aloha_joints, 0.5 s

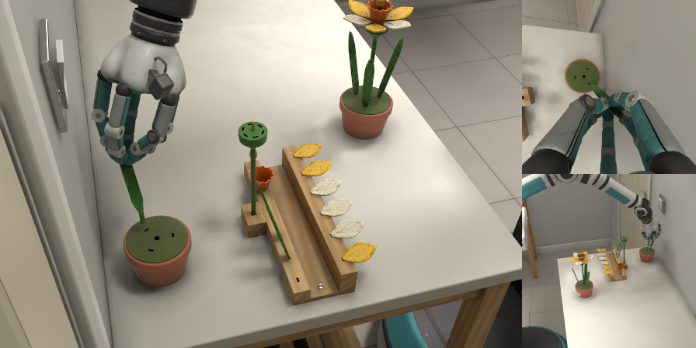R joints 2 59 68 32 34 27, 824 44 182, 38 28 -88, 59 -81 -1, 1, tips 0 -7 146, 11 -4 145, 5 9 147, -6 5 147, -10 -4 144. Torso joints 807. Base. Camera 822 677 704, -20 -71 -68, -96 27 0
[0.042, 1.034, 1.194, 0.565, 0.593, 0.478, 0.01, 0.000, -0.007, 0.146, 0.011, -0.004, 0.145, 0.005, 0.009, 0.147, -0.006, 0.005, 0.147, -0.010, -0.004, 0.144, 0.807, 0.000, 0.000, 0.000]

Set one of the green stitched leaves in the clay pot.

[0.030, 1.056, 1.167, 0.531, 0.614, 0.397, 0.00, 0.000, 0.001, 0.140, 0.003, -0.001, 0.139, -0.002, -0.002, 0.139, 0.004, -0.006, 0.138, -0.001, -0.002, 0.139, 0.807, 0.000, 0.000, 0.000]
